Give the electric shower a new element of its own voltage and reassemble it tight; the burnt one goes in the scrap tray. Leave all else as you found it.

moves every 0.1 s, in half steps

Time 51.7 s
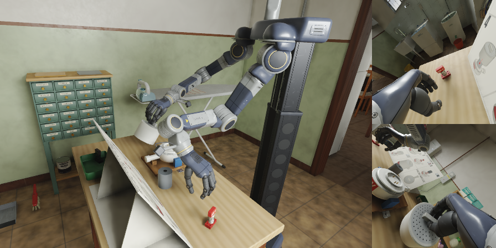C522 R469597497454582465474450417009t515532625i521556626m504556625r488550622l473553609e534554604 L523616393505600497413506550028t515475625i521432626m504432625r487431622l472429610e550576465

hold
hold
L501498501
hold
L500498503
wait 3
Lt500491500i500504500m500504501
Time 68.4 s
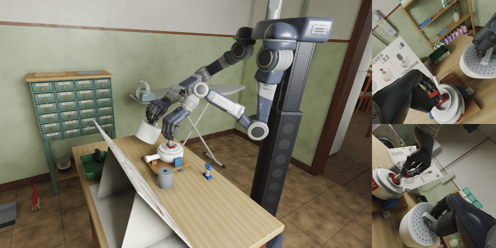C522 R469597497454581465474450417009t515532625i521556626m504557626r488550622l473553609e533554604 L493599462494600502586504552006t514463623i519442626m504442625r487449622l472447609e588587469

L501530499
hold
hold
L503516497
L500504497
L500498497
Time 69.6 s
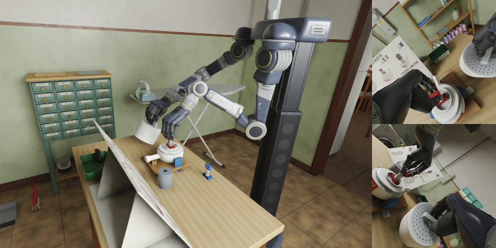C522 R469597497454582465474450417009t515532625i521556626m504557626r488550622l473553609e534554604 L493599462496600502586502551006t515464623i519442626m505442626r487449622l472447609e587587471

L501500499t500499500i500501500m500501500
Lt500501500i500498500m500498500r500498500l500498500
L501494499t500502500i499497500m500497500r500497500l500497500
L501478499t500503499i499496499m500496499r500495500l500495500
L503460497501500501500t500507500i500492500m500492500r500492499l499489500
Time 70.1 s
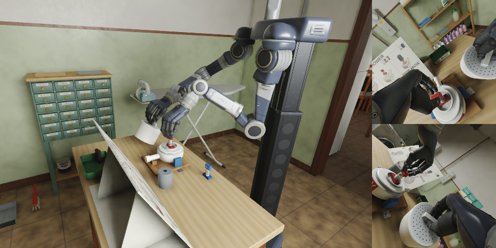C522 R469597497454582465474450417009t515532625i521556626m504557626r488550622l473553609e534554604 L493596462496600502586503552014t514468623i519439626m505439625r487446622l472443609e586586472

Rt501517495 L506448484507494504500t501517500i501485500m500486500r500481500l500484500
L509446467513484509500t501522501i502479500m500481500r500472500l501479501
L513464433523472516500t500526500i501475499m500478500r500468500l498474499e493500505
L519490406532462524500t500518500i501481499m500482500r500478500l500477498e522508474
L523502393534456531500m500487500r500488500l500485497e549512441
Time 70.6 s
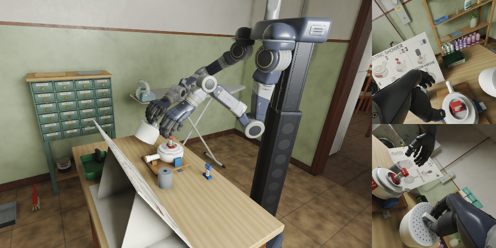C522 R469598497454582465474450417009t515532625i521556626m504557626r488550622l473553609e534554604 L495587446478596519571502571072t515497624i520409625m505411626r487409622l471409608e584586473

L523502393531454534500t500504500e570510415
L524500394528454537500r500498500e593498390
L521504397527456539500e605482390
L519518409521460536500e603470415
Rt502518494 L517538426517466532500
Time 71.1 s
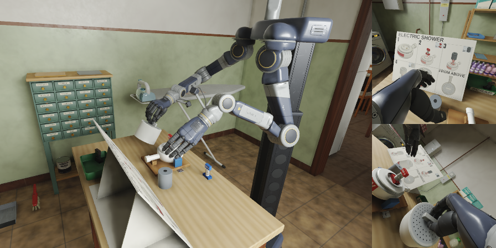C522 R469597497454582465474450417009t515532625i521556626m504557626r488550622l473553609e534554604 L499590420440576524537500593078t515500624i520407625m505407625r487406622l472406607e609584448

L508558461509480519500
L497572492502492507500
L493564505
R501498501 L493548505
L497524503
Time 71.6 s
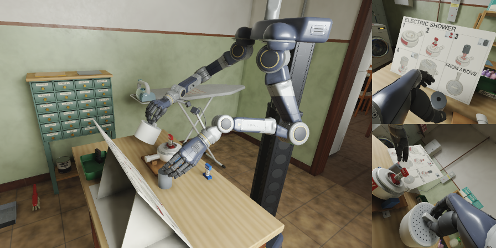C522 R468597497454582465474450417009t515533625i521556626m504557626r488550622l473553609e533554604 L498605417434572522531500595078t515500624i520407625m505407625r487406622l472406607e617581447

hold
L503500500
hold
L501502501
L496514502
L492530503e492504500
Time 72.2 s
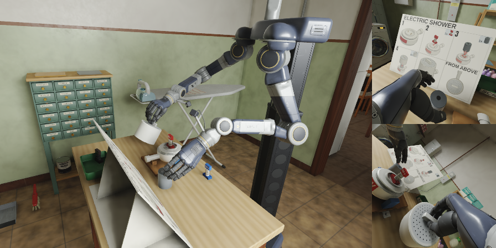C522 R469597497454582465474450417009t515533625i521556626m504557626r488550622l473553609e533554604 L497608417434572521531500595078t515500624i520407625m505407625r487406622l472406607e616581447

L487538505
L486542503
L486540503501500501500
L489534503
L494520503
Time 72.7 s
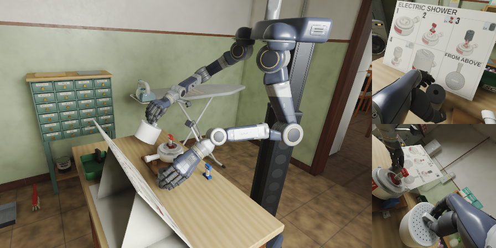C522 R469597497454582465474450417009t515533625i521556626m504557626r488550622l473553609e533554604 L493618418434572522531500595078t515500624i520407625m505407625r487406622l472406607e613583449

hold
hold
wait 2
Lt500495500i501506500m499504500r500504500l500509502
Lt500487500i501513500m499512500r500512500l500517502
Lt500487500i500514500l500516501
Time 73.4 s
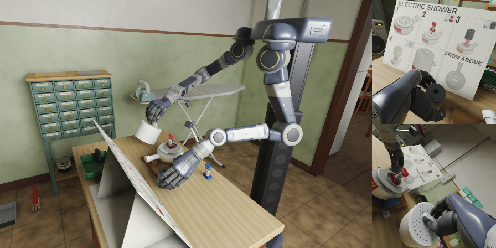C522 R469597497454582465474450417009t515533625i521556626m504557626r488550622l473553609e534554604 L493619418434572522531500595062t515492624i521416625m504414626r487413622l472418609e612583449

Rt503517494m501494497 Lt500488500i500513500m500512500r500512500l500512500
Lt500489500i500512500m500512500r500512500l500512500
Lt500495500m500512499r500512500l500506500
Lt500499500i499500500m500500499r500505500l501498500
Lt500493499i499500499
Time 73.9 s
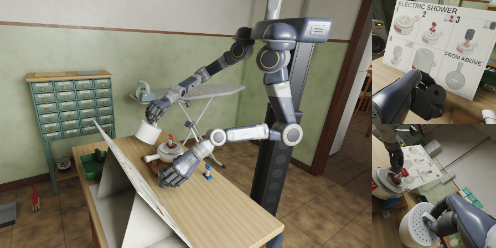C522 R469597497454582465474450417009t515533624i521556626m504557625r488550622l473553609e533554604 L493618418434572522531500595050t515489625i521424625m503423625r487428622l472427609e612583449

Lt500487498i500501499m501498499
Lt500489499r500501500l500499500
L503496500t500490499i500506500m500504500r500503499l500502500
L503480500i500507500m500505500
L501458501
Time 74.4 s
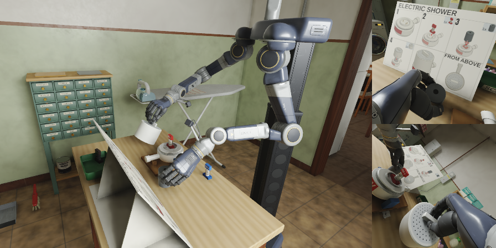C522 R469597497454582465474450417009t515533624i521556626m504557625r488550622l473553609e533554604 L493616418434572522531500595048t515486624i521423625m504422626r487427622l473427609e612583449

L501432501e493502496
L501412501e487504499
L501404501e475508509
L501404501
L502406510500504500500
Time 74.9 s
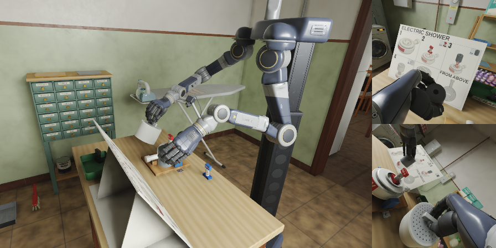C522 R469597497454582465474450417009t515533624i521556626m504557625r488550622l473553609e534554604 L493592418434572522531500595048t515486624i521424626m504422626r487427621l473427609e608585451

L504410522500506500500
L503434549500514500500
L503462576500522500500
L502484589499526501500
L505494592500528500500
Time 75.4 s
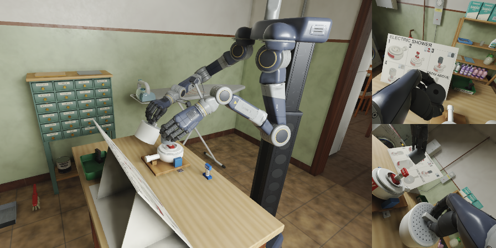C522 R469597497454582465474450417009t515533624i521556626m504557625r488550622l473553609e534554604 L493580436439572533547500588048t515486624i521424626m504422626r487427621l473427609e603586454

L504498593500528500500e517494467
L502498595500528500500
L502498592501526501500
L503502582501524501500
L503518552500516500500
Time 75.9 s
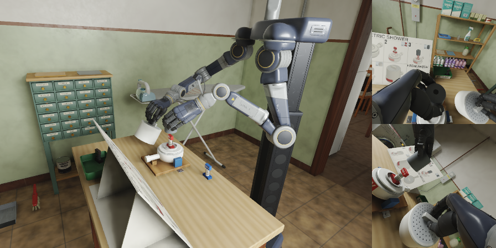C522 R469597497454582465474450417009t515533624i521556626m504557625r488550622l473553609e533554604 L494580460448572546567500574048t515486624i521424626m504422626r487427621l473427609e606585447

L504530522t499489499r501502500
L503522506
hold
hold
L503498500500502500500
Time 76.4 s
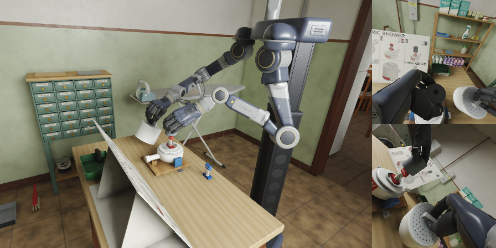C522 R469597497454582465474450417009t515533624i521556626m504557625r488550622l473553609e534554604 L494584461449572547568500574048t515486624i521424626m504422626r488427622l473427609e608583445

hold
L503498500500500500500
L503502500
L501512499
L499526499497500500500
L499536499
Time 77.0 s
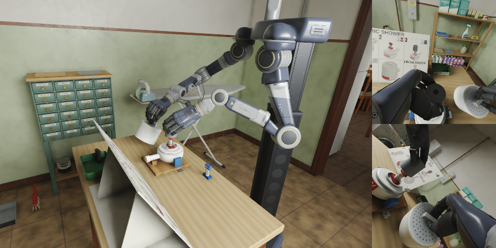C522 R469597497454582465474450417009t515533624i521556626m504557625r488550622l473553609e534554604 L494586461449572547568500573048t515486624i521424626m504422626r488427622l473427609e609583443

L501540499e513490480
L503542500e513490480
L503540500e511492485
L503532500
L503522500
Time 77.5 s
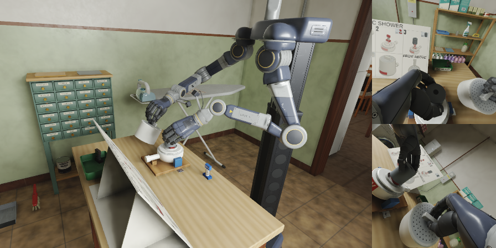C522 R469597497454582465474450417009t515533624i521556626m504557625r488550622l473553609e534554604 L494598461449573546568501573048t515486624i521424626m504422626r488427622l473427609e613581439

L501516501
L503512500
L503506500
L503502500
hold
hold
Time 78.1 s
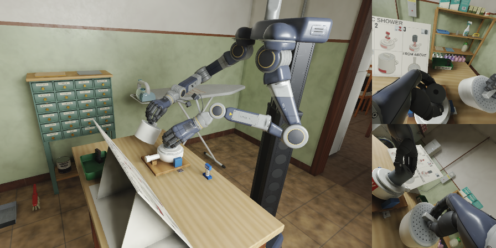C522 R469597497454582465474450417009t515533624i521556626m504557625r488550622l473553609e533554604 L494601461449573546568501573049t515487624i522424626m504422626r488427622l473427609e613580439

Lt500495500i500503500m500502500r500501500
L501498501t499500500i499500500m499500500r499500500
Lt500502500i500498500m500498500r500498500l500498500
R503494500 L503494500t500503500i500497500m500497500r500497500l500497500
R503478500500502497500 L506482497t500503500i500496500m500496500r501496500l500495500
R501456499503506494500 L508466494t500507500i500491500m500493500r500488500l500488500
R503430497506516484500 L514450491t500510500i500487500m500488500r500484500l500482498
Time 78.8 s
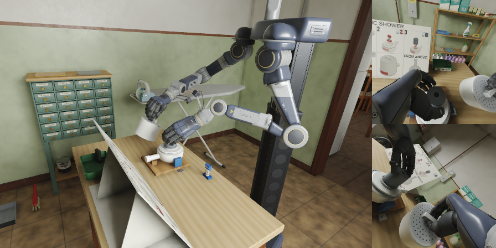C522 R468593497455583467471451418009t515533624i521556626m504557625r488550622l473553609e534555604 L494597460449573546568501573058t515491625i521418626m504417626r488421622l473421610e613580439

R503410494509524476500e489514471 L519436485r500486500
R505400488512530470500e460488458 L531436472
R512402475511534467500e435464443 L545446460
R531424452510532471500e429458426 L559464448
R547450429509528476500e436462411 L570478442e582438453
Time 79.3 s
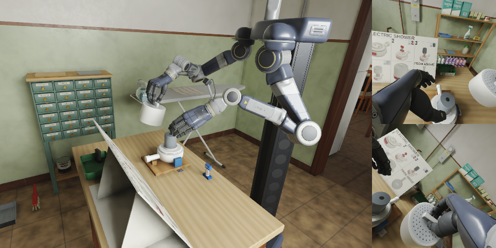C522 R473569490475596486437473427009t515533624i521556626m504556625r488550622l473553609e523551591 L506582450449573546568501573077t515499624i521408626m504407626r488408622l473406607e621576435

R556474416508522480500e448468400 L574484438e595416457
R560490414506518481500e463474398 L575484436t500499500e596402467
R560498414505516483500e473478396 L573486439e589404489
R558500417505516486500e483478397 L564486445e576420515
R551516430505514488500 L551488457e553442525
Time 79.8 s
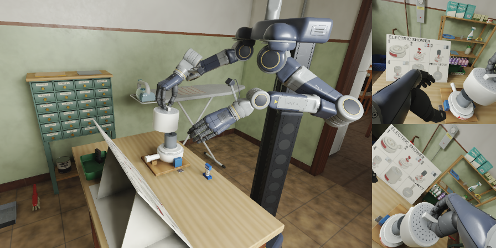C522 R489568467489599495422489438009t515533624i521556626m504556625r488550622l473553609e514544564 L524578433449573546568501573076t515499624i521408626m504407626r488408622l473406607e646552430

R540536445504512490500 L537492472e533460520
R523558472 L519496488e515482511
R510568493 Le503496503
R500560503500500500500
R502542504
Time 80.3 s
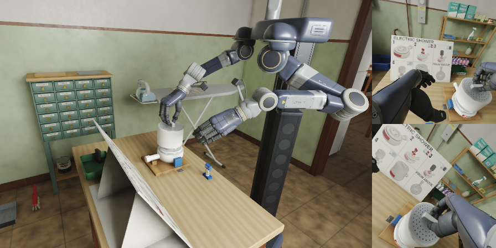C522 R493583461493600497419493441009t515533624i521556626m504556625r488550622l473553609e517549556 L527578431449573546568501573076t515499624i521408626m504407626r488408622l473406607e650546433

R503520503
R503506503
hold
hold
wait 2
L502498504
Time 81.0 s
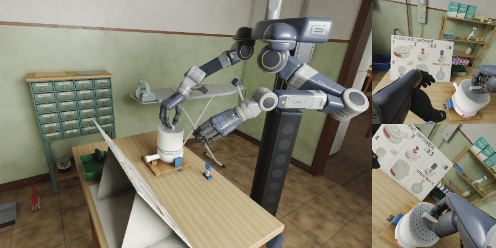C522 R493585461493600497419493441009t515533624i521556626m504556625r488550622l473553609e518550556 L528578431449573546568501573076t515499624i521408626m504407626r488408622l473406607e650546433

R502498504 L503498506
hold
hold
hold
R500506503498500496500
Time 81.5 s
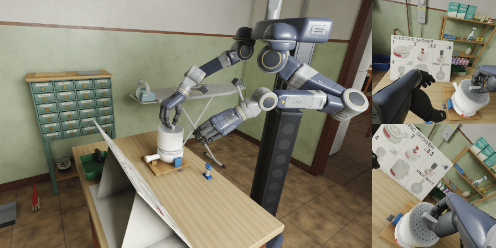C522 R493585462493600497419493441009t515533624i521556626m504556625r488550622l473553609e518550557 L528578431449573546568501573076t515499624i521408626m504407626r488408622l473406607e650546433

R500516503495500493500
R502520504
R502516504499502499500
R503508503500510500500
R503502503500520500500
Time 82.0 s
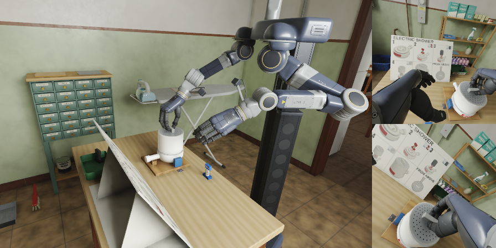C522 R493589462496600495416494446009t515533624i521556626m504557625r488550622l473553609e519553557 L528578431449573546568501573076t515499624i521408626m504407626r488408622l473406607e650546433

R503502503500532500500
R504502504501546499500e504496460
R504502504501572499500
R504502504500592500500
R507502504501580501500e521486419
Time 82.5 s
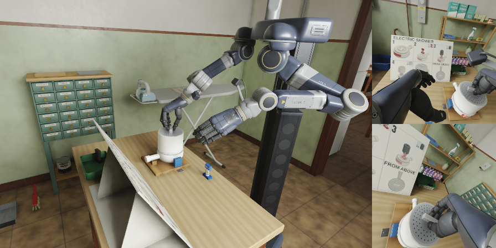C522 R493589462495600498400495502009t514533624i521556626m504557625r488550622l473553609e522552543 L528578431449573546568501573076t515499624i521408626m504407626r488408622l473406607e650547433

R507502504501556501500t505517495i499488495
R504502504500530500500
R504502504500512500500
hold
hold
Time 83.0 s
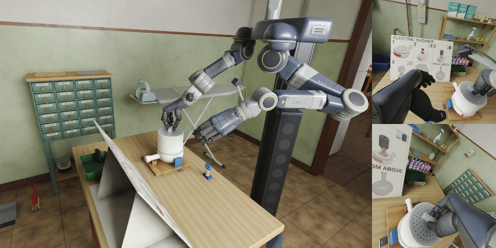C522 R494589462494600499402494521009t515533624i520556625m504557625r488550622l473553609e524550535 L528578431449573546568501573076t515499624i521408626m504407626r488408622l473406607e650547433

R503498500t503513496i500491496m500496498
R500496497501500499500t501504499i500497499m500498499
R496496499t500499500i500501500m500501500r500501500l500501500
R490496502t501498500i500502500m500502500r500503500l500503500
R486496503500500500500t501498500i500504500m500504500r500504500l500504500
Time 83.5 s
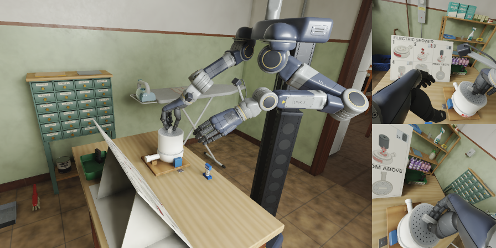C522 R493589462495600500402495521015t514528625i520558625m504558625r488552622l473554609e524549534 L528578431449573546568501573076t515499624i521408626m504407626r488408622l473406607e650546433

R486498503t501498499i500505500m500505500r500505500l500505500
R484498499t502493499i500513500m500512500r500516500l500518500
R483498492t503485498i500520500m500517500r500521500l499523500
R481498488t504477498i500524500m500522500r500531500l500526500
R482498487t503477498i500519500m500517500r500523500l500519499
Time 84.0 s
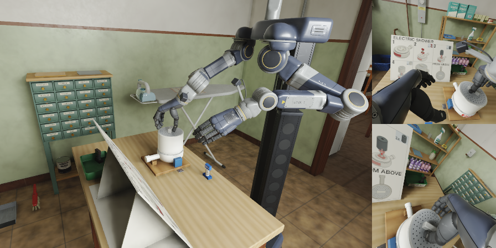C522 R488589460495600501402495521060t516506624i520582626m504580625r488580622l472582610e524548533 L528578431449573546568501573076t515499624i521408626m504407626r488408622l473406607e650547433

R480498487500492500500t500488499m500513500r500515500l501511499
R473498488500484500500t499501501
R472498495499482501500t498507501
R472498504499482501500t500506501i501501500l500502499
R472500515500482500500t499508501
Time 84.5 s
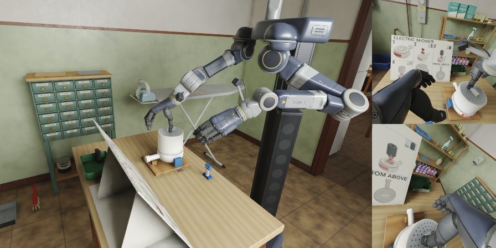C522 R481589458495600500400495506075t517499624i521589626m504589625r488589622l473590609e523546533 L528578431449573546568501573076t515499624i521408626m504407626r488408622l473406607e650546433

R478500523500482500500t498508501
R488500527500482500500t497508501l500499501
R498500531499482501500t495508500e486510544
R511500529500480500500l500499501
R521500525500480500500t493501500l500501500
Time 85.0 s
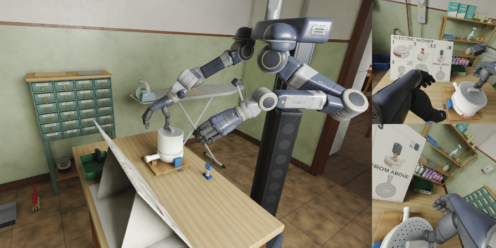C522 R479589463495600499401495489063t517511624i521589626m504589625r488589622l472590609e519549544 L527578431449573546568501573076t515499624i521408626m504407626r488408622l473406607e650547433

R529502516500480500500t494497500
R534502507500480500500t496495500
R537502496500480500500t498493499
R535500486500482500500t500492499
R530500476500482500500t501492499
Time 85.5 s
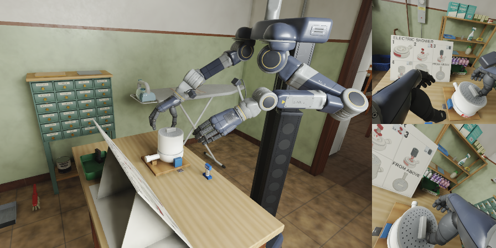C522 R487589463495600498404495472067t510508624i521589626m504589625r488589622l472591608e520552549 L528578431449573546568501573076t515499624i521408626m504407626r488408622l473406607e650546433

R524500471500480500500t503492500
R516498465500482500500t504493500
R506498464500482500500t505495500
R496498466499482501500t506498500
R485498472499482501500t507501501e492482488
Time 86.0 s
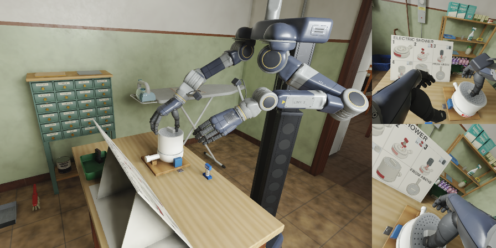C522 R489589453495600498411495455076t513499624i521589626m504589625r488589622l472591608e520550545 L528578431449573546568501573076t515499624i521408626m504407626r488408622l473406607e650546433

R477498478499482499500t506503501
R474498487499482499500t505505501
R474498498499482501500t503508501
R473498508499484501500t501509501
R478500518499484501500t498510501
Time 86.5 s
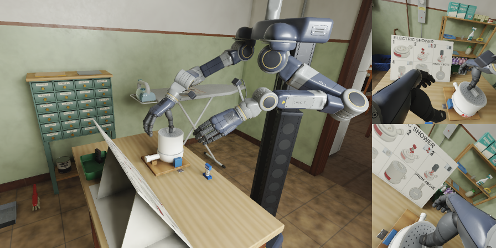C522 R483589451496600497419495442076t521499624i521589626m504589625r488589622l472591608e518548546 L528578431449573546568501573076t515499624i521408626m504407626r488408622l473406607e650547433

R484500526500482500500t496510500
R493500531500480500500t493508500
R501502534500480500500t491503500
R517502532500482500500t491499500
R528502526500482500500t493495500
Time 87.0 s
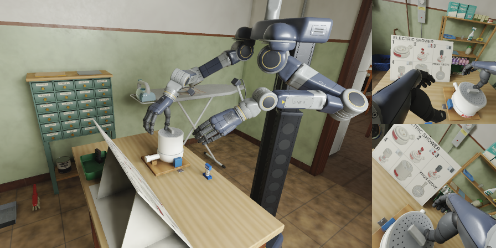C522 R483589457497600496431495428061t514513625i521589626m504589625r488589622l472591608e517550555 L527578431449573546568501573076t515499624i521408626m504407626r488408622l473406607e650547433

R536502517500480500500t495493499
R540502507500480500500t498491499e499504518
R539500496500482500500t501490499
R536500487500482500500t503491500
R532500478500482500500t504493500
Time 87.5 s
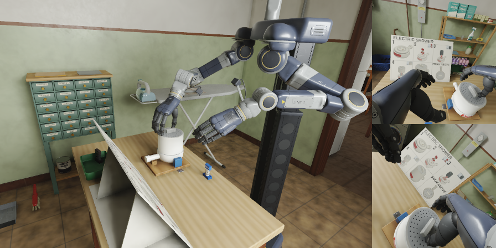C522 R492590457497600496446495416071t509503624i521589626m504589625r488589622l472591608e518551559 L528578431449573546568501573076t515499624i521408626m504407626r488408622l473406607e650547433

R526498472500482500500t506495501
R517498472500482500500t507498501
R511498480500482500500t508501501
R514498497500482500500t507504501
R518498513499484499500t505506501
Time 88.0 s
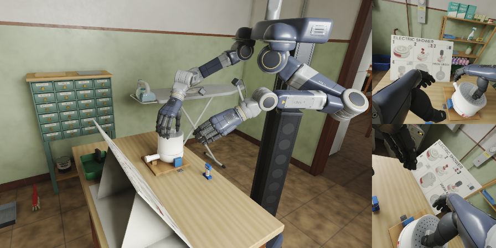C522 R497590452498600496461495408074t517500624i521589626m504589625r488589622l472591608e517550555 L528578431449573546568501573076t515499624i521408626m504407626r488408622l473406607e650547433

R514498532499490499500t502506500
R506500544t498503500
R486502544e501504537
R472504536t497500500e498498528
R477504522
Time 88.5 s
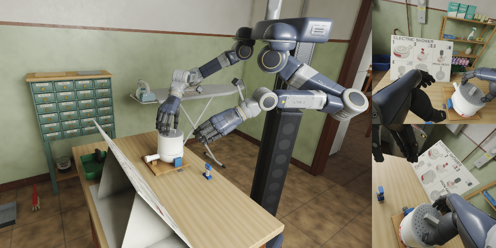C522 R494591461499600495464495407070t516504625i521589626m504589625r488589622l472591608e518552564 L528578431449573546568501573076t515499624i521408626m504407626r488408622l473406607e650546433

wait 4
Rt499501500
hold
hold
R501500501
hold
hold
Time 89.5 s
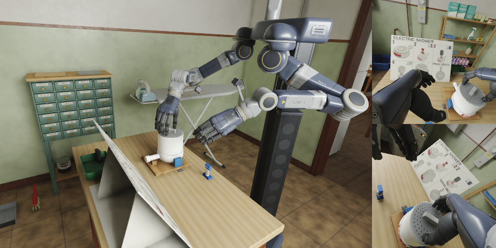C522 R493591461499600495463495407071t515504624i521589626m504589625r488589622l472591608e518552564 L528578431449573546568501573076t515499624i521408626m504407626r488408622l473406607e650547433

R507502498506500500500t499491500i500509500m500509500r500509500l500507497
R513504495510500498500t499482498i500516499m500517500r500516500l501509496
R511506497507498498500t500472491i500523493m500520496r500522495l501516491
R506508500t500477490i500519492m500522493r500521492l500517489
R504512501500498500500t500488493i500512493m500517492
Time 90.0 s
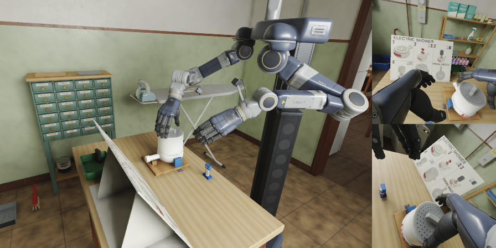C522 R495592461500600500464500407096t515478618i521611621m504610622r488612618l473606601e517551562 L528578431449573546568501573076t515499624i521408626m504407626r488408622l473406607e650547433

R503516503499496499500t500498498m500508496
R502520504t498501501l499504497
R500520503500496500500t498502500l499503497
R501516501t501500499
R503510500500498500500
